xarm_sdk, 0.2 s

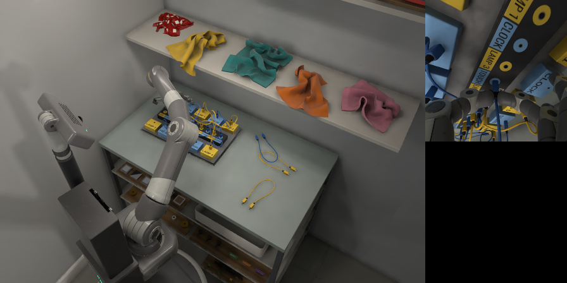R 598 395 66, 29 -25 -93, 78 63 7, 3, tips 0 -15 159, 30 95 176, 0 11 161, -30 95 177. Base. Camera -233 -691 1381, 46 48 -74, 73 -69 0
arm.set_servo_cartesian([598.0, 395.4, 65.6, 175.7, 21.9, 127.4])
arm.set_gripper_position(16)
arm.move_thumb(0.0, -14.9, 159.0)
arm.move_index(30.3, 95.3, 175.8)
arm.move_middle(0.0, 11.3, 161.1)
arm.move_ring(-30.3, 95.0, 176.5)
base.move(0.0, 0.0, 0.0)

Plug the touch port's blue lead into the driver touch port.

arm.set_servo_cartesian([598.1, 395.5, 66.4, 175.6, 21.9, 127.3])
arm.set_gripper_position(0)
arm.move_thumb(0.0, 0.1, 149.0)
arm.move_index(30.3, 102.3, 172.8)
arm.move_middle(0.0, -11.7, 145.1)
arm.move_ring(-30.3, 102.0, 172.5)
base.move(0.1, 0.0, 0.0)
